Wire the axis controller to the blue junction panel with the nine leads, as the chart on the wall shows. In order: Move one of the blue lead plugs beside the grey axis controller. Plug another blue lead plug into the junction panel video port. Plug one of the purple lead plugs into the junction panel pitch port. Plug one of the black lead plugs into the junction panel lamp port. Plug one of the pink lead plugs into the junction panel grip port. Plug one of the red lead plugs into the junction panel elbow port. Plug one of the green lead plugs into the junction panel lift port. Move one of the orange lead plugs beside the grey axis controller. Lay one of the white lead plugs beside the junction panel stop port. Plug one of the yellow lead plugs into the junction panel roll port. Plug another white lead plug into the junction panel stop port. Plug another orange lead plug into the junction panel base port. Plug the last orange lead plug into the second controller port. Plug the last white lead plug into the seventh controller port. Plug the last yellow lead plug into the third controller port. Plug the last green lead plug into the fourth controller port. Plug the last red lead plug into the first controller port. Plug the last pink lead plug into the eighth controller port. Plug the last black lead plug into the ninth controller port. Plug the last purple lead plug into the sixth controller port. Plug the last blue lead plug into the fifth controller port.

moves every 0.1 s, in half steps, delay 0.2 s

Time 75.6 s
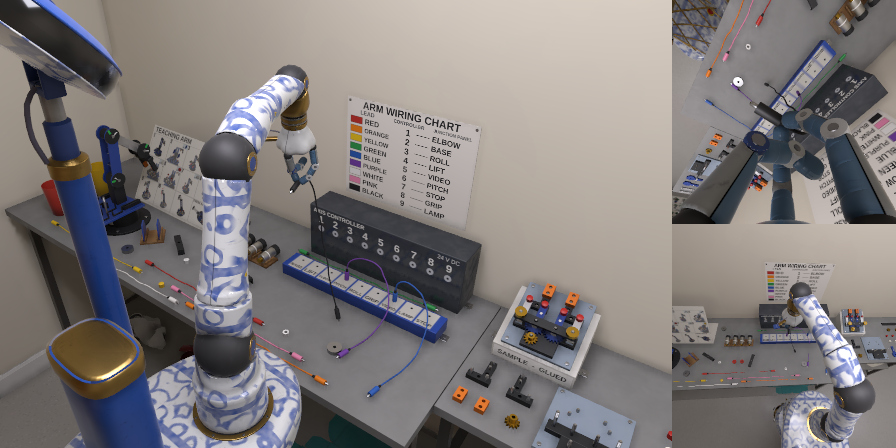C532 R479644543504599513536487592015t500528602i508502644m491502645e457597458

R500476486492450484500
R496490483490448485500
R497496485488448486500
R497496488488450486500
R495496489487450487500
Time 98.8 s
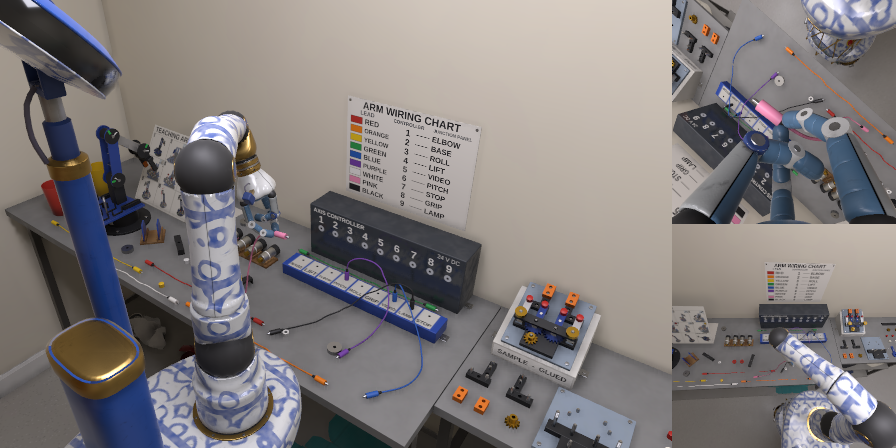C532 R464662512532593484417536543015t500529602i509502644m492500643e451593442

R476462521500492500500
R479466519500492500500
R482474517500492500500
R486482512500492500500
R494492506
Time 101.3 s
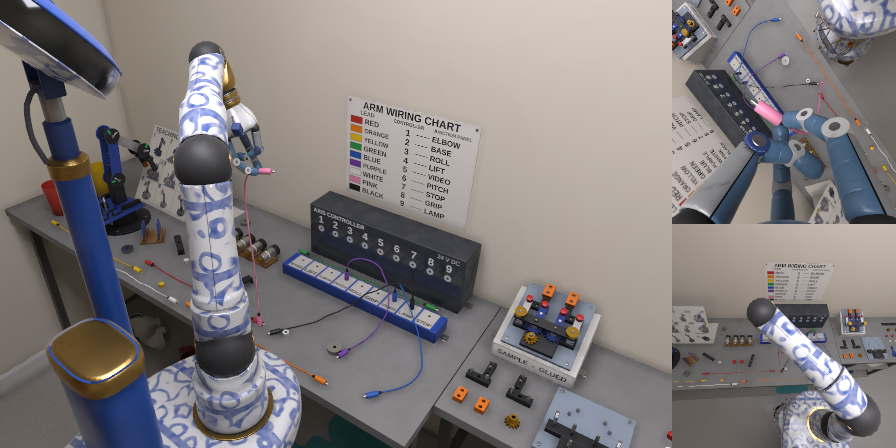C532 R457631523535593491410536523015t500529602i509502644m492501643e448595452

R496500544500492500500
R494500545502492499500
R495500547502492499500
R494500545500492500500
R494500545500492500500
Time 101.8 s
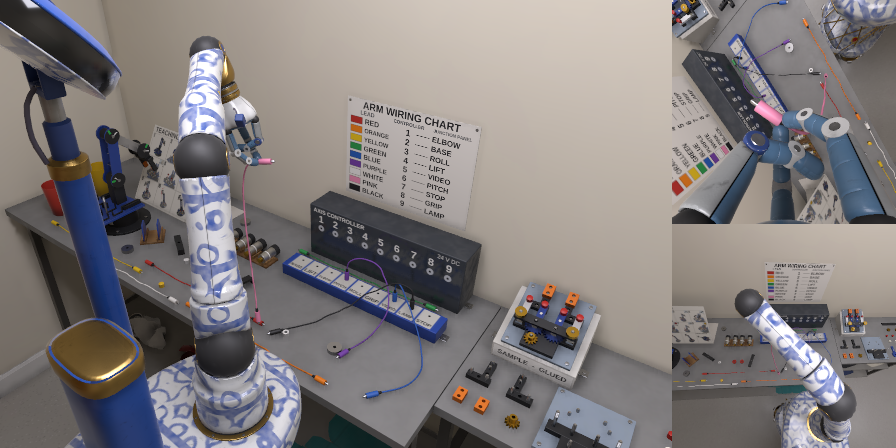C532 R455631536535593494408536516015t500529602i509502644m492501643e444600464

R494500545502492499500
R494500545502492499500
R495500542499492498500
R496500537500492500500
R496502529502492499500
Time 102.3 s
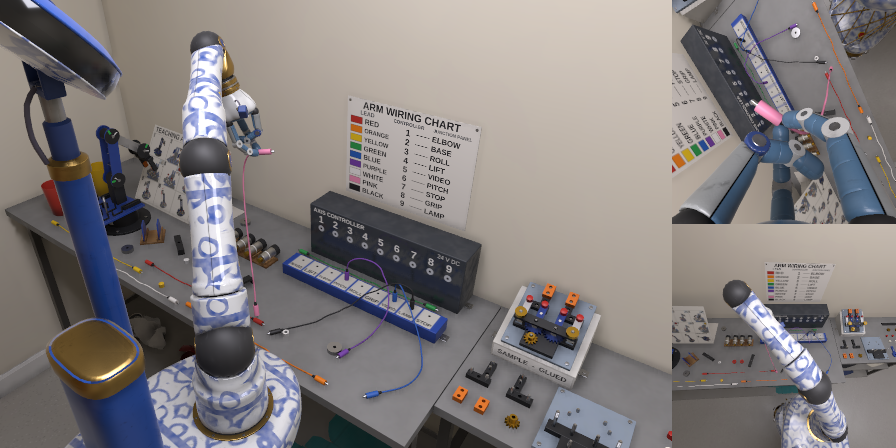C532 R453631548536593496407536509015t500529602i509502644m492501643e442609479

R498508518502492499500e489512512
R499516513502492499500e489496495
R499510506e496492493
Re499496498
R500500500500500500500
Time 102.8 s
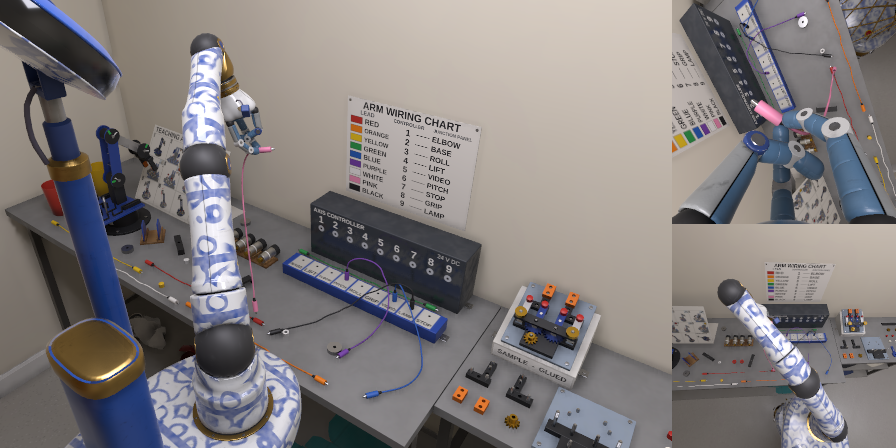C532 R453633554537593499407537503015t500529602i509502644m492501643e440611482

hold
hold
hold
hold
hold
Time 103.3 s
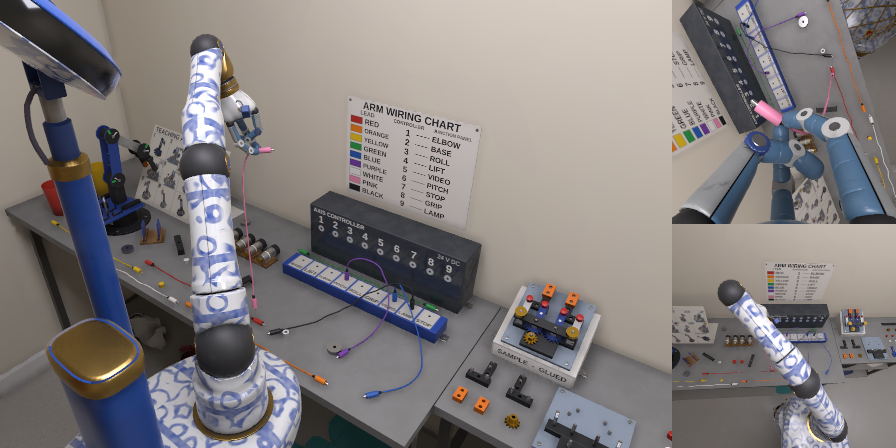C532 R453633554537593499407537503015t500529602i509502644m492501643e440612482

hold
hold
R501530502500496500500
R501562502500492500500
R500568500500492500500
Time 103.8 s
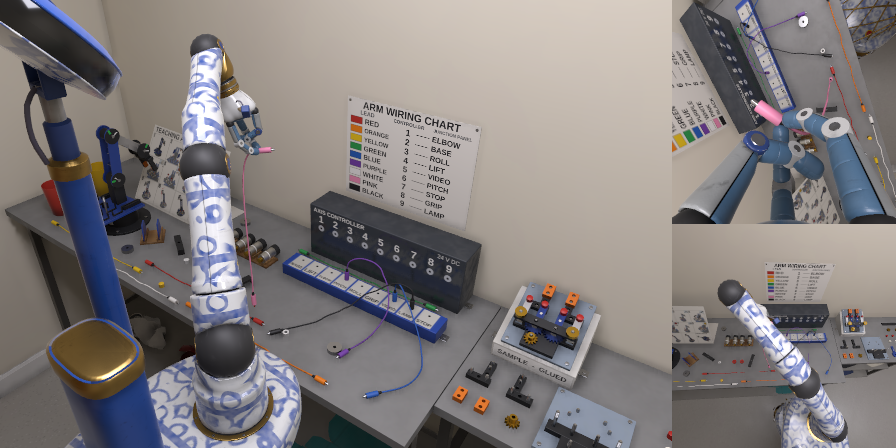C532 R453636554537593499407537502015t500529602i509502644m492501643e440610481

R500560500500494500500
R501542502500496500500
R500522500
R500506500502498499500
R500500500
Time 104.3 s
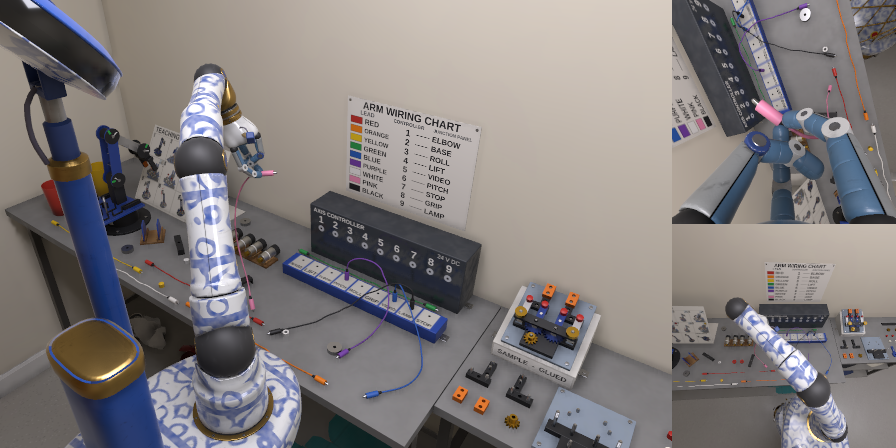C532 R453650554537593500407537498015t500529602i509502644m492501643e440606475

hold
hold
hold
hold
hold
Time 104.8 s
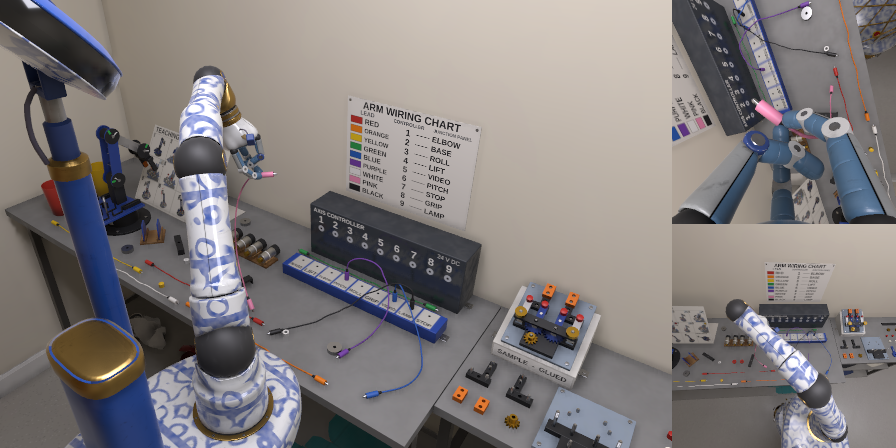C532 R453650554538593501407538497015t500529602i509502644m492501643e440606474

R527522501
R555544504504504502500
R577558504518516502500
R583564502534528504500
R581562499548538506500
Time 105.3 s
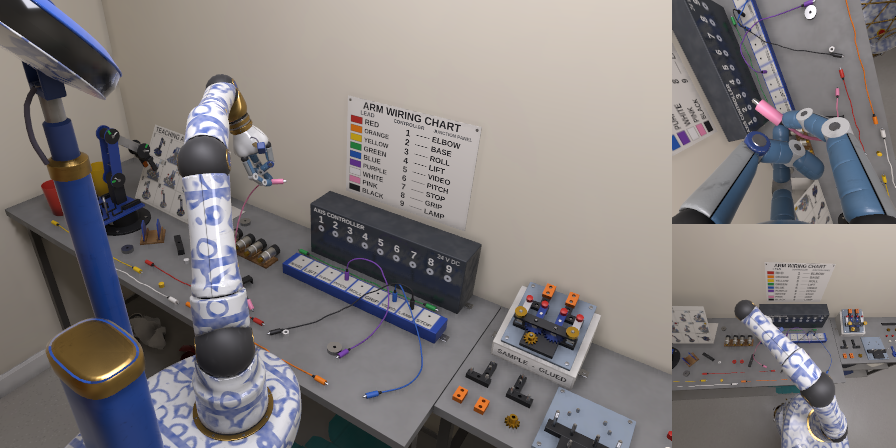C532 R461657555537593503407537501015t500529602i509502644m492501643e442605473

R578560501554544509500
R575558500555546514500
R572558500554546516500
R572556500554542519500
R570554501553540522500
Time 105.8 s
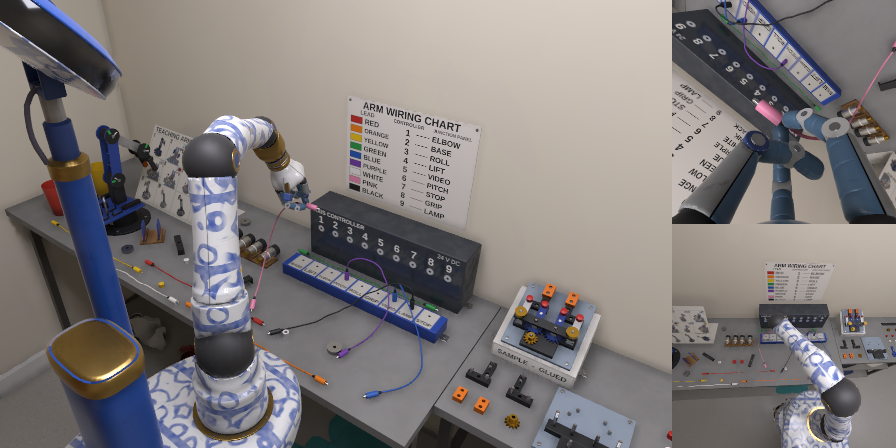C532 R483674557536588530415517550015t500529602i509502644m492501643e448598461

R568552500552538523500
R563552501548534525500
R558548500544530526500
R555542499539526522500
R544534501532522519500
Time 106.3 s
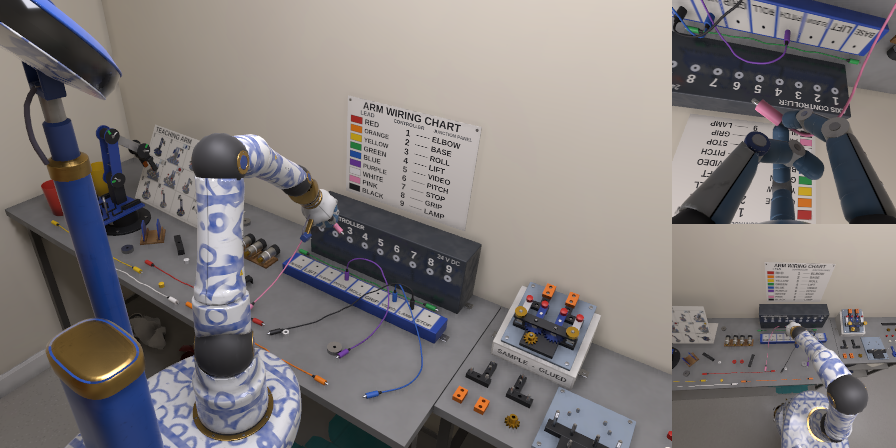C532 R503690558533574558443467575015t500529602i509502644m492501643e454598461

R537530502528518520500
R543536500532518522500
R554544502539522529500
R567556503548524540500
R577566504555526545500
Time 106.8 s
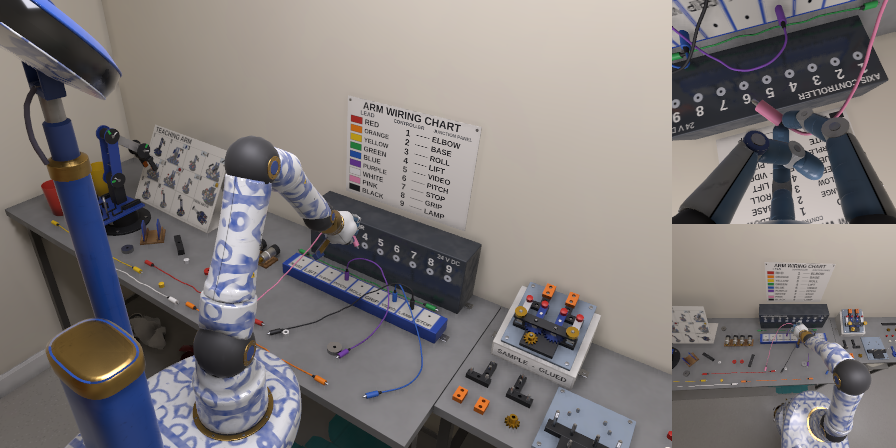C532 R516700559532561573469434569015t500529602i509502644m492501643e471602465

R582572503553522546500
R576576502545516542500
R557582503530510526500
R534586501514504510500
R512582499505500504500
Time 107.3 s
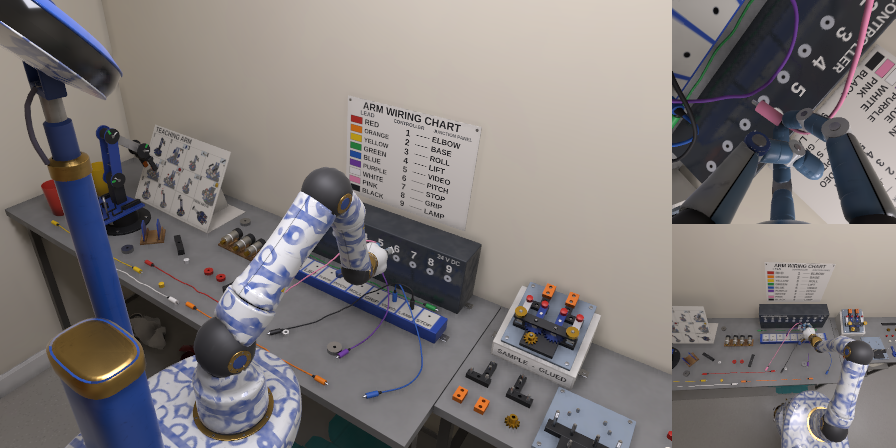C532 R536720561529539588510408538015t500529602i509502644m492501643e503623471

R498570494
R487542480
R478516471
R485502478
hold
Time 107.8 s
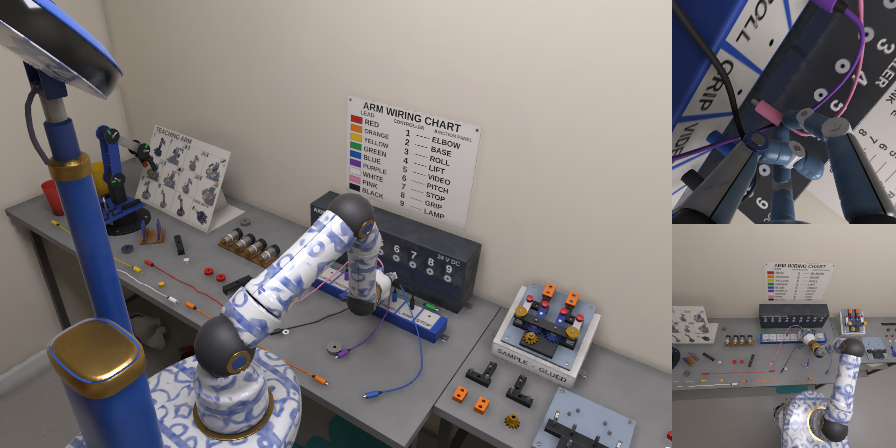C532 R535735557528537588511407536015t500529602i509502644m492501643e510635475

hold
hold
R494508499508500497500
R492516498513500494500
R496516498508500494500
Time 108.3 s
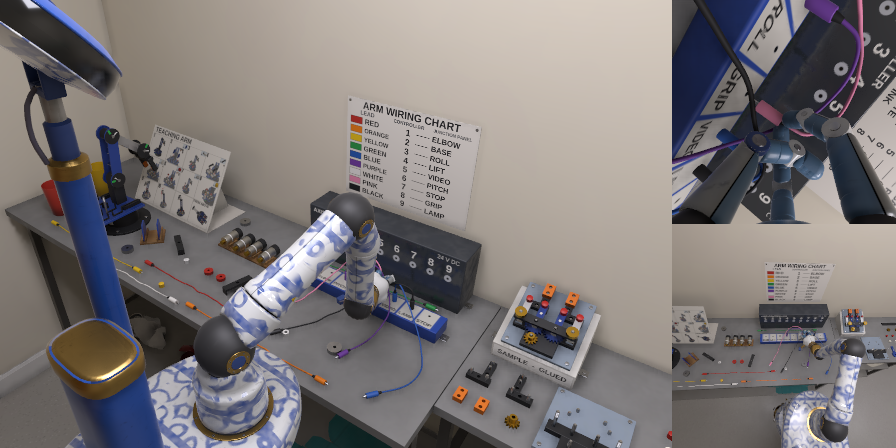C532 R534735556528535589511406534015t500529602i509502644m492501643e510636476

R499512498
R499512498
R499514498
R499510498
hold
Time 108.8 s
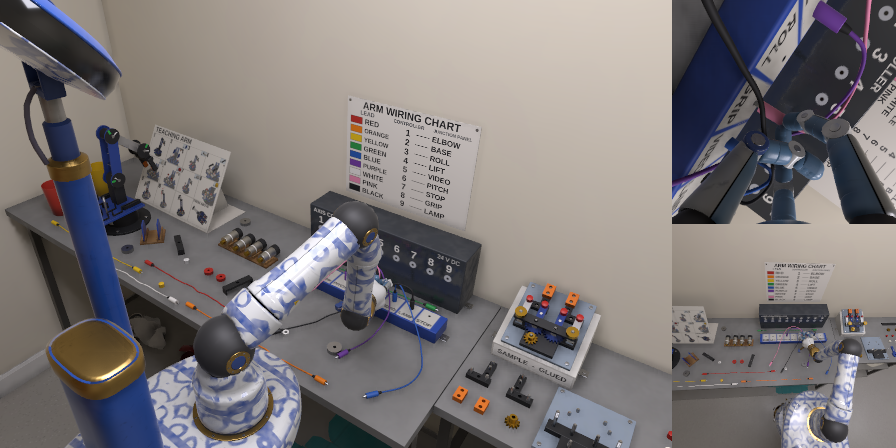C532 R533738556529531590508405530014t500529602i507504644m493504644e512640477

hold
hold
R501508502
R501512502
R501512502
hold
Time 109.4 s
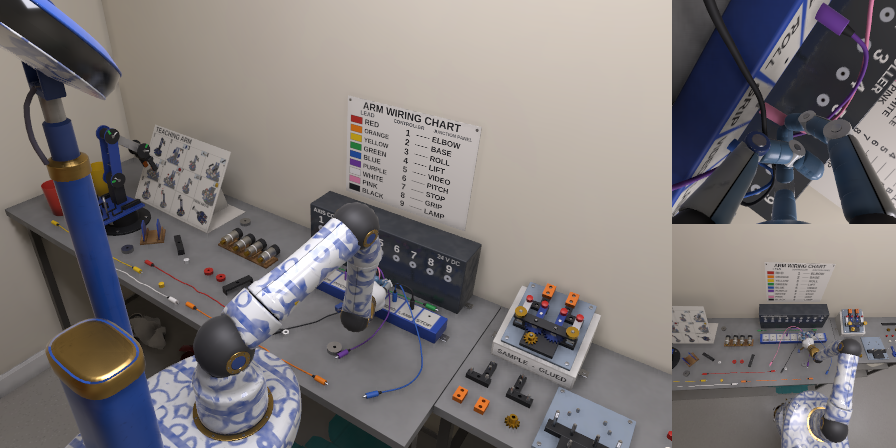C532 R534739556529530591508405529016t500529602i507506644m493506644e513642478

R500504500
R499498498
hold
hold
Ri489495494
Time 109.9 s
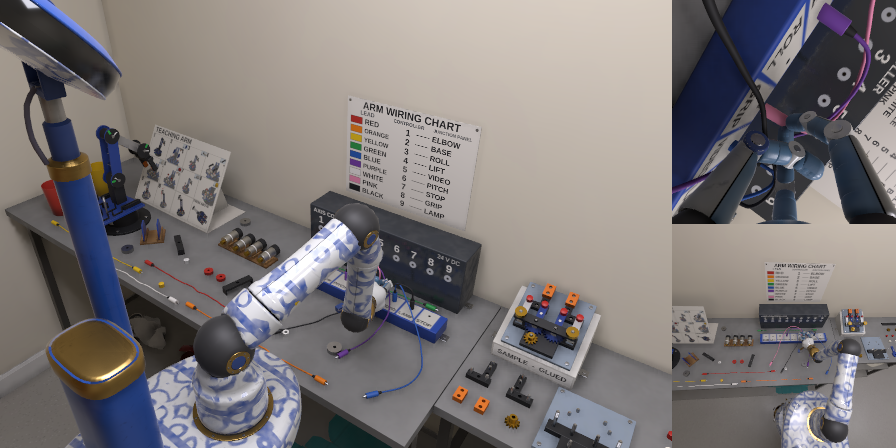C532 R534739556529531591508405530016t500529602i507506644m493506644e512642477

Rt500500499
Ri505503499m495503499
Ri509505499m491505499
Ri509505499m491505499
Ri507504501m492504501
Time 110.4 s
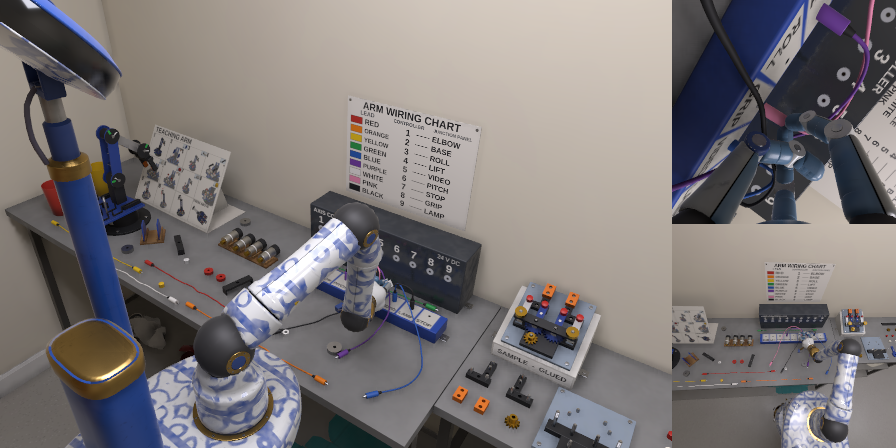C532 R533739556529531590508405530020t500529601i510508643m490507643e512642477

Rt500500501i501500503m499500503
Ri498498503m502498503
hold
Ri498498501m502498501
hold
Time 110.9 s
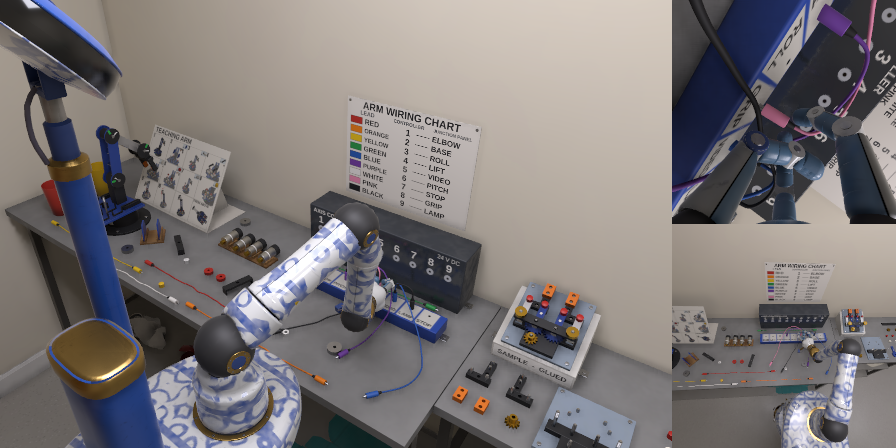C532 R533739556529531590508405530026t500529602i515509646m486509646e512641477

hold
R500500507
R499500510
R498500508
hold
hold
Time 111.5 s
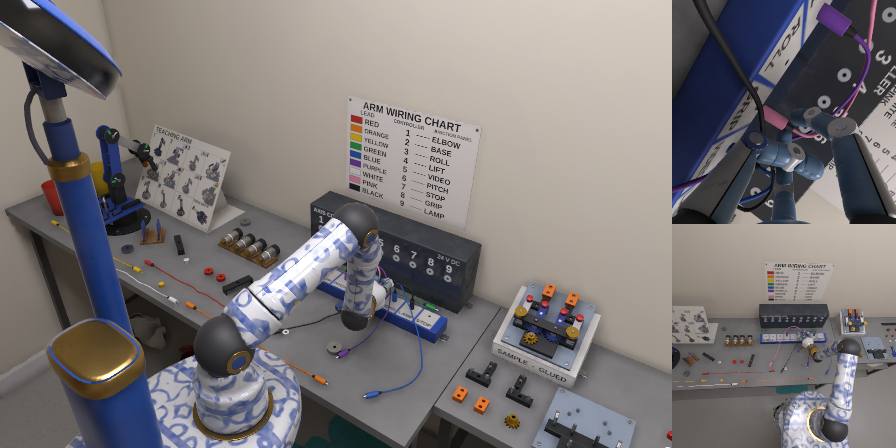C532 R534739557529531590508405530024t500529602i514508646m487508647e512642478

hold
Ri484491492m516491492
hold
Ri485491492m516490490
Ri483491489m518490487
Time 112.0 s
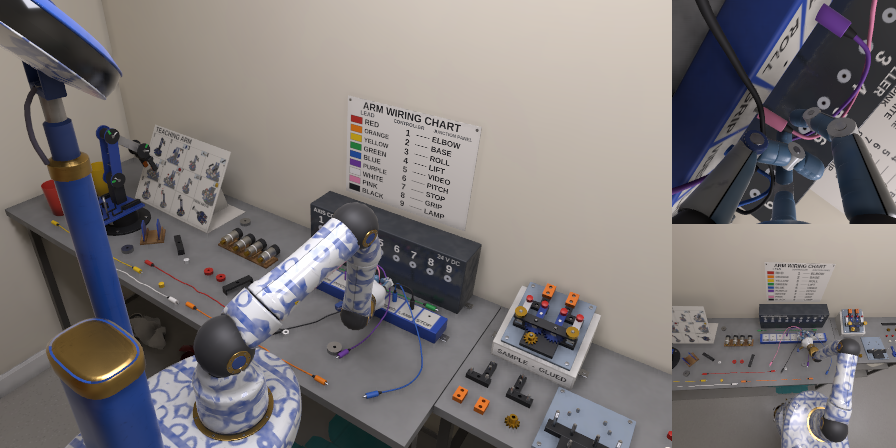C532 R533739557529531590508405530020t500529602i511506645m489506645e512642478

Ri482492489
Rm518492488
Rt500500498i483495489
hold
Rt500500499
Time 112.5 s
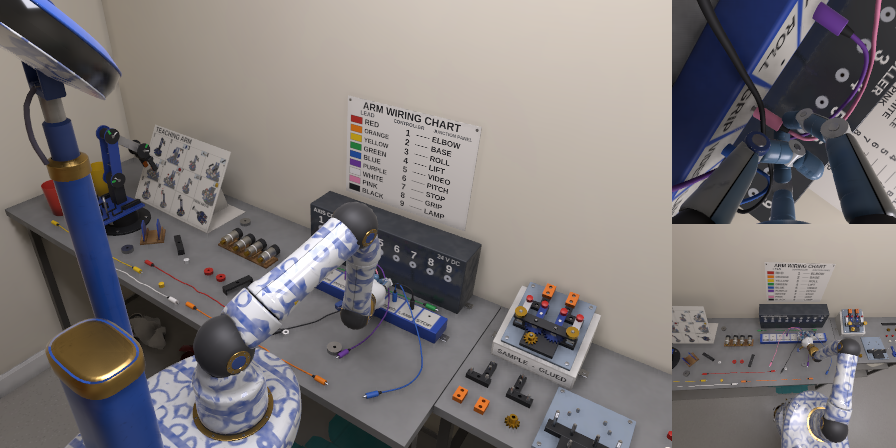C532 R533739558529531591508405530014t500529602i508502644m492502643e512641478

hold
hold
R501510497
R503516498
R503520498
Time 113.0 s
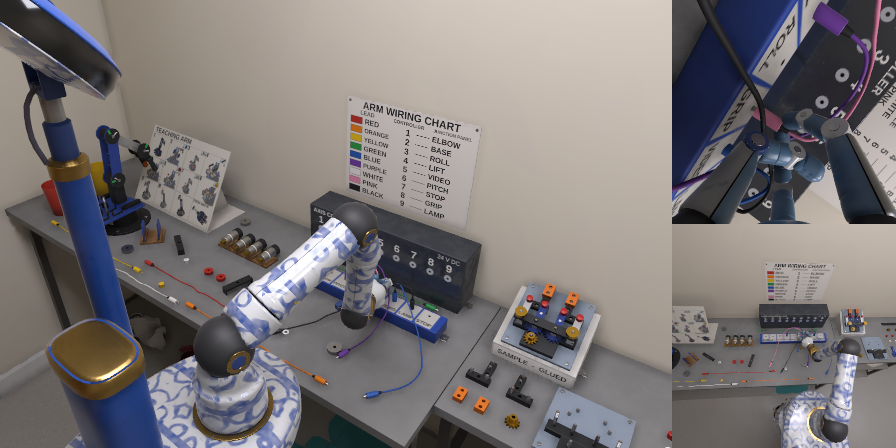C532 R533739558529531591508405530014t500529601i508502643m492502643e512641478

R501524497
R499526496
R501522497
R499520498
R499516498
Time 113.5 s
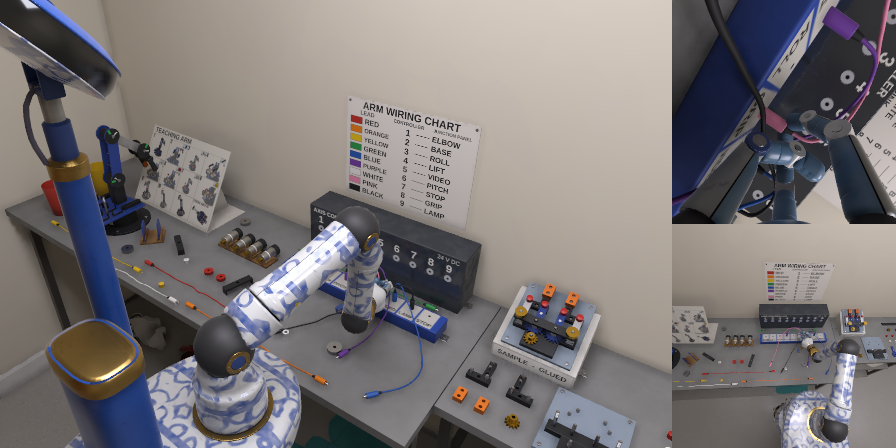C532 R534741557529530591508405529018t500529601i508507644m492507644e513645479

R500506500t500500501
R500498500
R500494500
R500494500t500500501i483493489m518491488
Rm519494488
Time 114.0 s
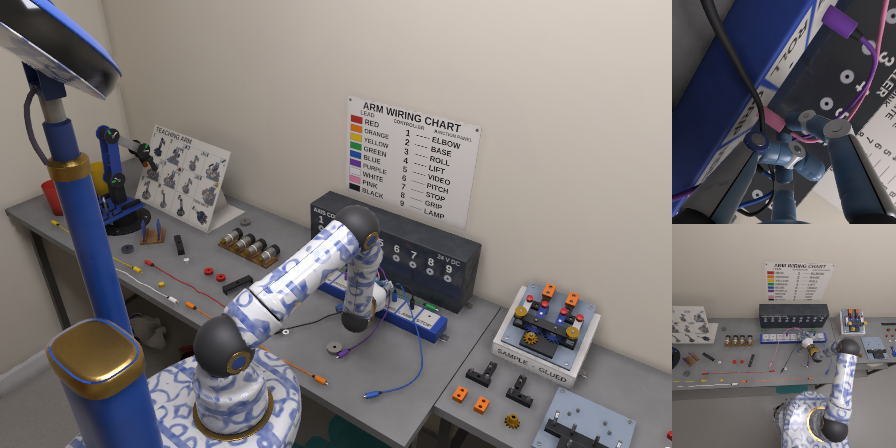C532 R534740557529531590508405530015t500529602i508503643m492503644e512643478

R499500498
hold
hold
Rt500499499i511506501m490506501
Ri509505499m491505499
Ri509505499m491505499
